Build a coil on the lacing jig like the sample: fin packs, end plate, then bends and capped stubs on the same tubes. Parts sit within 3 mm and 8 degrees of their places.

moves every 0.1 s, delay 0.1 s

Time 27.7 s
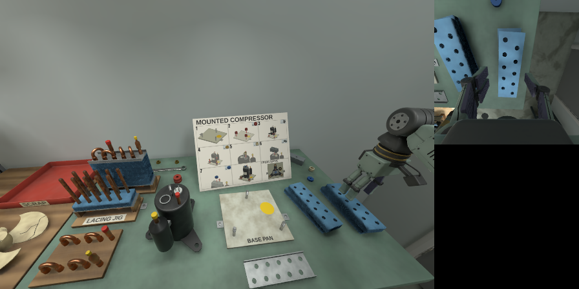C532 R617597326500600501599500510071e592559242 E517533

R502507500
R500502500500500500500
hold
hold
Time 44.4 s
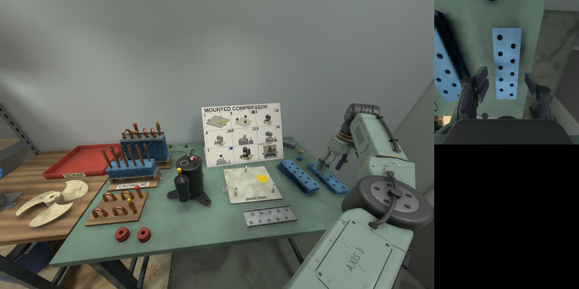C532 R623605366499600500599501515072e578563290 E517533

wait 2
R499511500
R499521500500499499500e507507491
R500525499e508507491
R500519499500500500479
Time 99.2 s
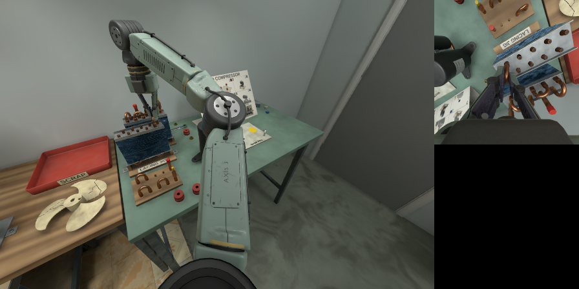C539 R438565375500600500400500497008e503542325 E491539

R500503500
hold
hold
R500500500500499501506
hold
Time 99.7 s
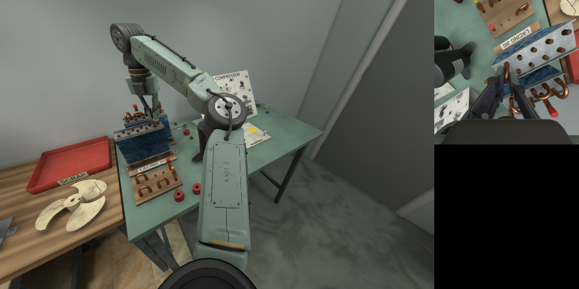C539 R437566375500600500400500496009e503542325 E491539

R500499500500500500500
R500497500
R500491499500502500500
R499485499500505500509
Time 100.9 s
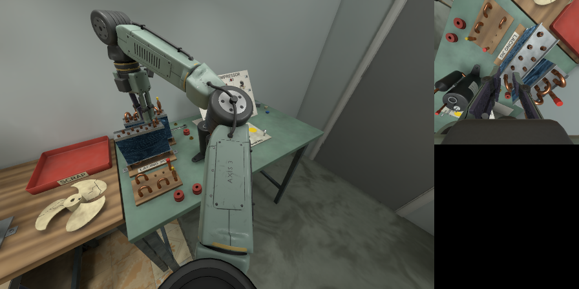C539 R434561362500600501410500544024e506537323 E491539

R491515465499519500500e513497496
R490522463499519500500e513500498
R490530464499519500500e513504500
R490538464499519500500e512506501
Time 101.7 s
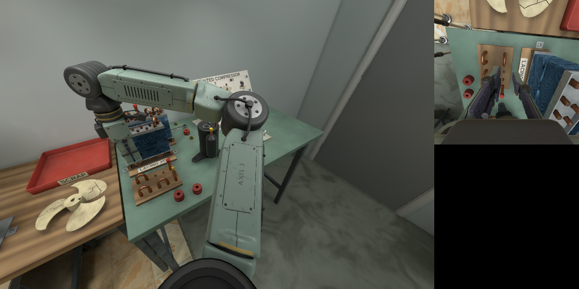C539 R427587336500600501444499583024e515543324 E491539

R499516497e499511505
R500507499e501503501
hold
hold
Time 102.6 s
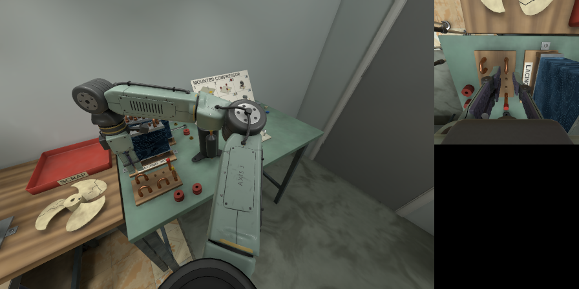C539 R426595335500600500447499585024e515547326 E491539

R501525500
R500521500500500500500
R500516500500500501484e503505501
R500510500500500500500
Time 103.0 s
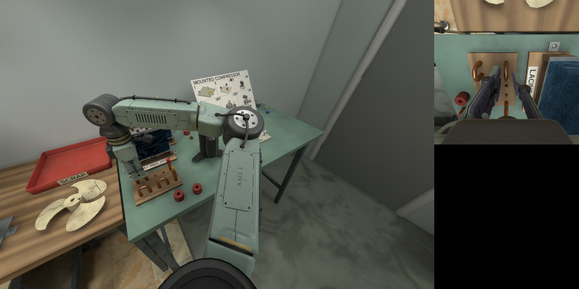C539 R426604335500600500447500585023e516551327 E491539

R500505500
hold
hold
hold
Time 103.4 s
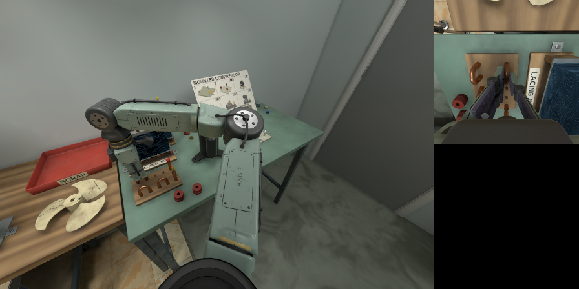C539 R426605335500600500447501585009e516552327 E491539

hold
R500500500500500500497
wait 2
R500490500
R500478501
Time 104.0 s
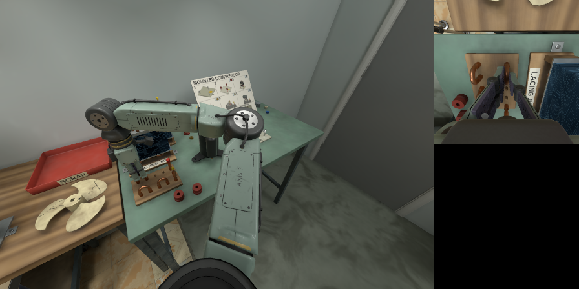C539 R426605335501600500447501585008e516551327 E491539

R500464505
R500453509e495479493
R500446515e492476492
R501446520501500500500e489478493
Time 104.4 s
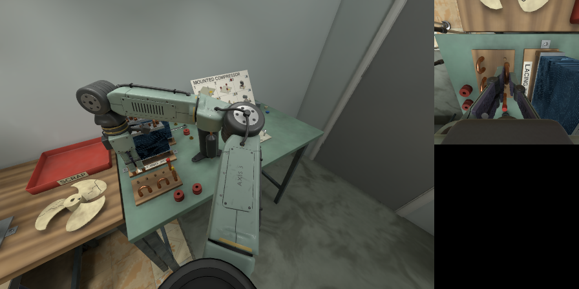C539 R426588338500600500447500585008e513543324 E491539

R501449526e486481494
R500451530e482483494
R500456537e477485495
R500463542e473488496
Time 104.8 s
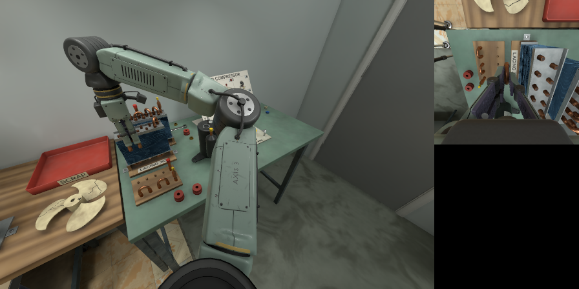C539 R427567349500600500447500585008e506536322 E491539

R501476547501500500500e471494498
R501489548e471500500
R501501538e477504503
R501507525500500499500e485505502
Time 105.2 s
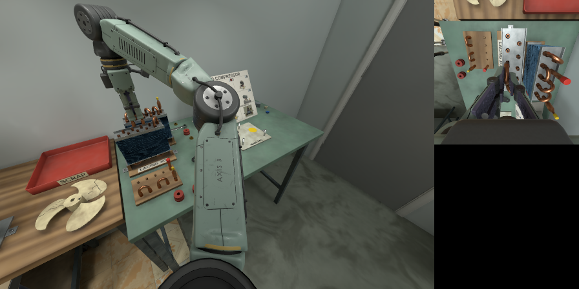C539 R427558368500600500447500585008e494535322 E491539

R500508513
R500505505
hold
hold
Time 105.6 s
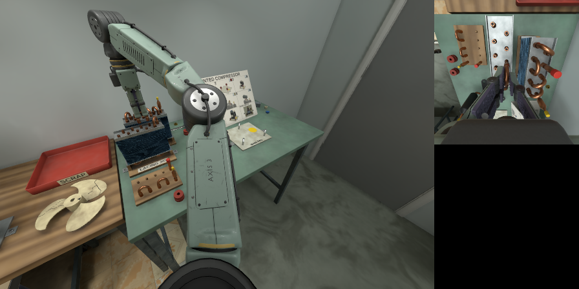C539 R427560372501600499447501585008e492536323 E491539

hold
R500504500
R500507500
R500507500
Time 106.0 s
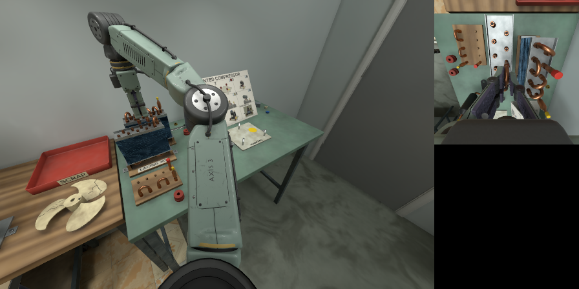C539 R427562372501600500447500585008e493537323 E491539

R500506500
R500505499
R500505500
R500506500
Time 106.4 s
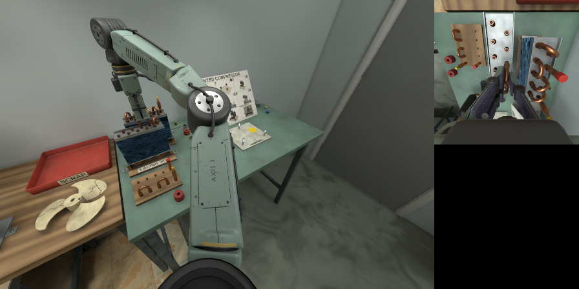C539 R427564372501600500447500585008e494538324 E491539

R500506500
R500505500
R500504500
hold
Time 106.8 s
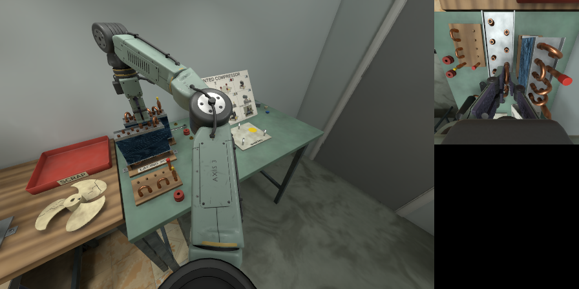C539 R427566372500600500447500585008e495539324 E491539

hold
R500501500500500499506
R500500500
R500499500500500500500
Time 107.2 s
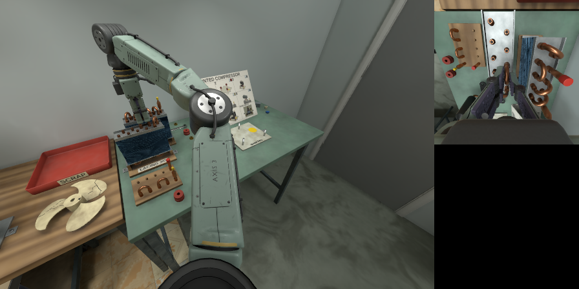C539 R427566372501600500447501585015e495539324 E491539

R500497500
R500491500
R501485498500500500509
R504484491
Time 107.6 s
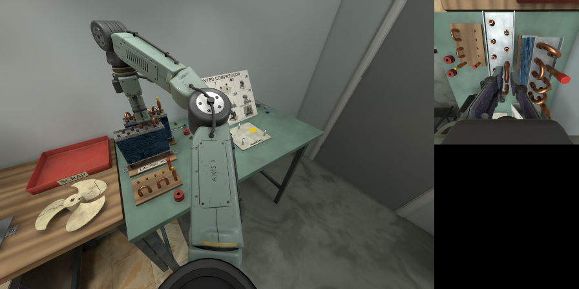C539 R427563372501600500447501585018e494538323 E491539

R509487481e517490495
R516493469e535491494
R522498460500500501500e545494493
R524504454e549498492
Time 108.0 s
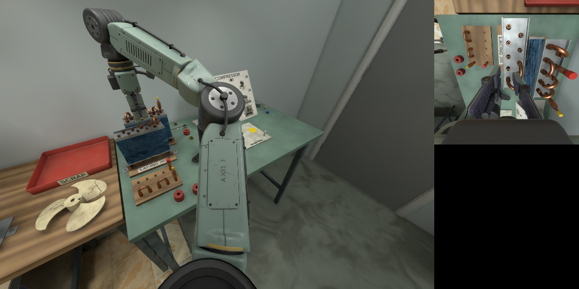C539 R434560358500600501447499585024e506535321 E491539

R524510454e545502492
R522520456e541506493
R521528460e537511495
R519535464e534514496
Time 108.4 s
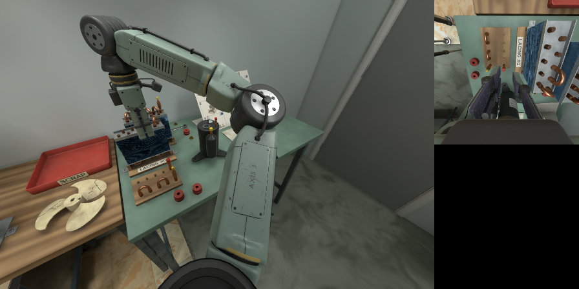C539 R444569340500600501447499585024e524537318 E491539

R516539469e529516497
R512544475e524519499
R509544481e519520500
R505535489e512516501
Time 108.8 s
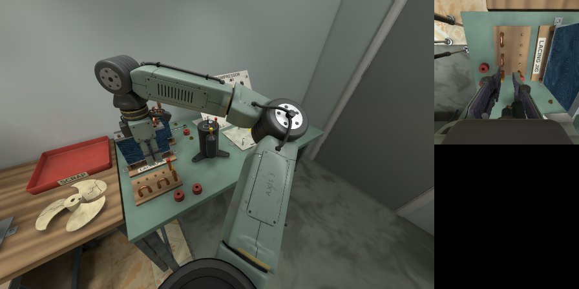C539 R448584331500600501447499585024e535544317 E491539

R503525495
R501514499
R500507500
hold
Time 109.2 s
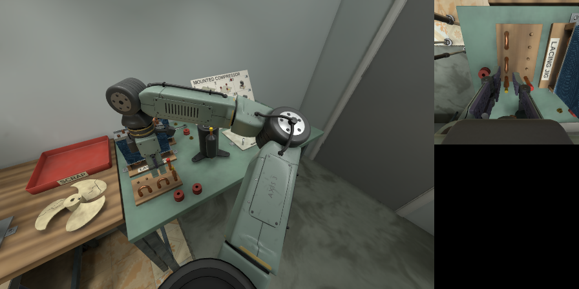C539 R449592330500600500447500585024e537547318 E491539

R500500500
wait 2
R500509500
R500518500
R500524500
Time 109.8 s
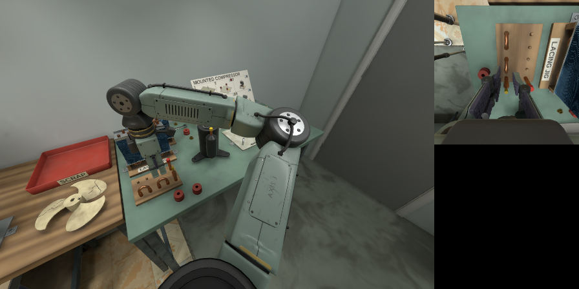C539 R449594330500600500447500585024e537549318 E491539

R500524500e502509502
R500521499e503506501
R500515500500500500484
R500509500
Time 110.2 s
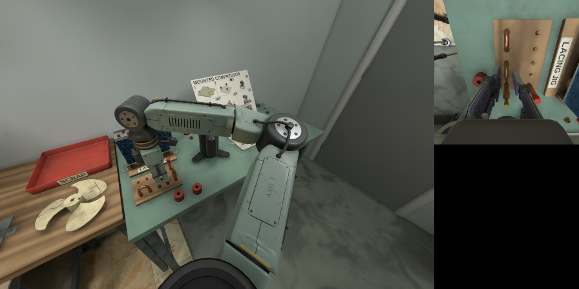C539 R449603330500600500447500585024e538553319 E491539

R500505500
R500502500
hold
hold
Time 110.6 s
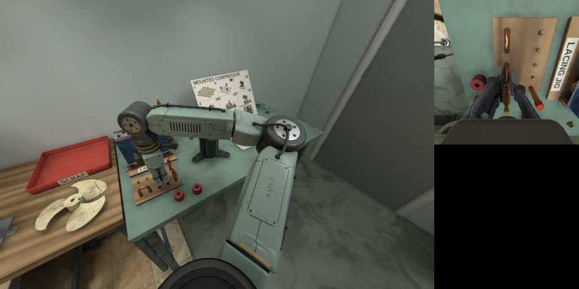C539 R449605330500600500447500585009e538554319 E491539

hold
R500500501500500500497
hold
R500500500
hold
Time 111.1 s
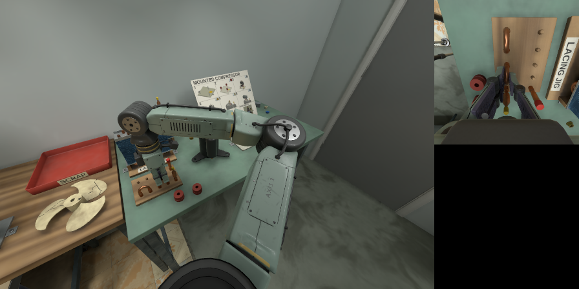C539 R449605330500600500447500585008e538554319 E491539

R500495500
R500486500
R498472501500503500500
R495458504500508500500e491477496
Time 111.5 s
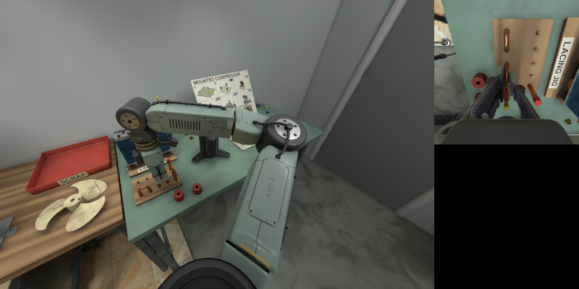C539 R448599330500600500448500586008e537551319 E491539

R491451508500512500500e485470495
R485448512500514500500e478469496
R480449516500517500500e471470498
R477453520500518500500
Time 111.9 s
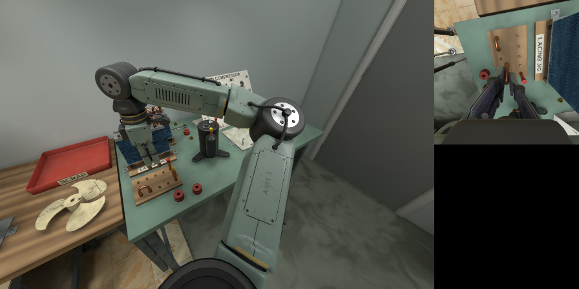C539 R443578335500600500467500594008e529539317 E491539

R474459522500519500500e462486506
R473467523500520500500e460492507
R473476523500520500500
R473482523501520500500
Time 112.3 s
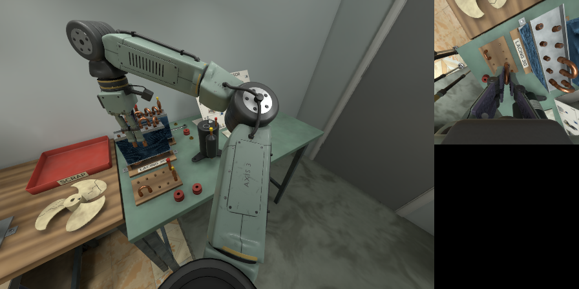C539 R432563344500600499494501600008e513533319 E491539

R473487523501520500500
R473492524501520500500
R474496524501520500500
R475498522501520500500e467497498
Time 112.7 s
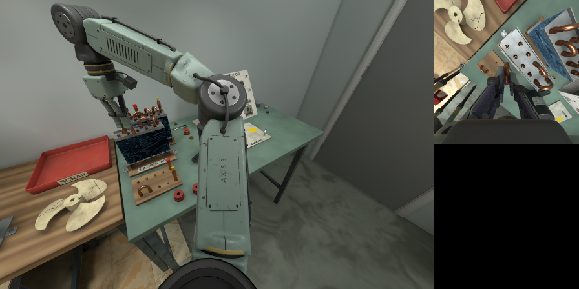C539 R421559354500600499523501597008e497531320 E491539

R479501518501519500500
R484504514501517500500
R491506509501513500500
R496505504
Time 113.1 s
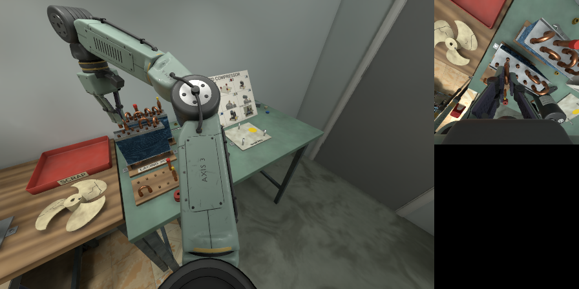C539 R414560360500600499546501589008e488531319 E491539

R499503501
hold
hold
hold
R501503500
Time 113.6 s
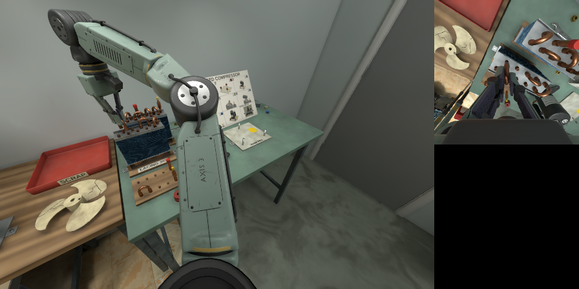C539 R414561360500600500546500589008e488532319 E491539

R501506500
R500506500499501500500
R499505500
R499505500
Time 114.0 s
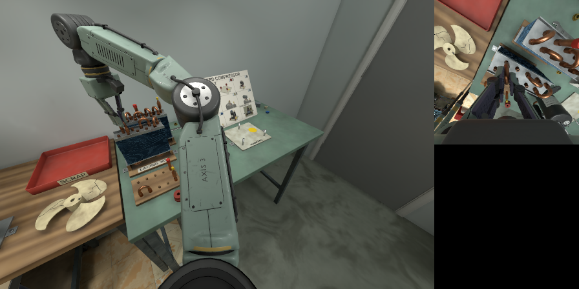C539 R414563360500600499547501588008e489533320 E491539

R500506500
R501506500
R500506500
R500505500
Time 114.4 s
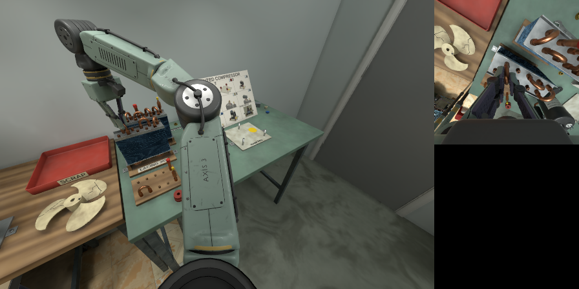C539 R414565360500600499547501588008e490534321 E491539

R500504500
hold
hold
R500500500500500500506
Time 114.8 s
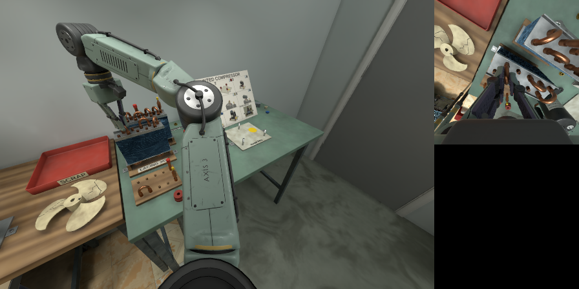C539 R414566360500600499547501588008e490534321 E491539

hold
R500499500
R500497500
R500490500500498500500
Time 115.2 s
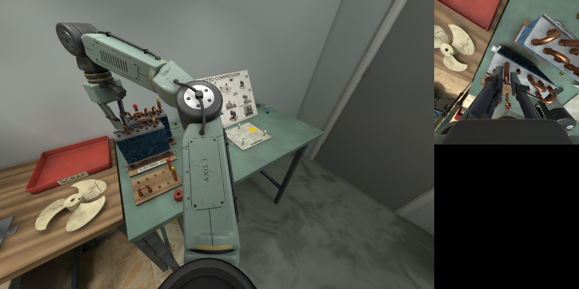C539 R414566360500600499547501588015e490534321 E491539

R501484498500496500509e497491494
R505483491500490500500
R509488484501484500500
R512494478501481500500
